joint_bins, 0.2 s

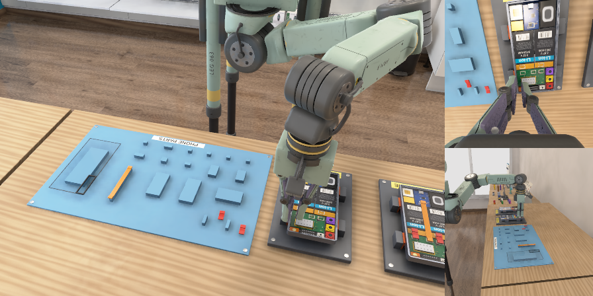R joints -76 111 81 103 67 93 -23, 668 171 927, 0 0 -100, 11 99 0, 9. Torso joints 586. Camera 1108 159 1433, -73 -20 -66, -26 97 0

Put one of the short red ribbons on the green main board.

136 124 122 133 130 132 167 60 128
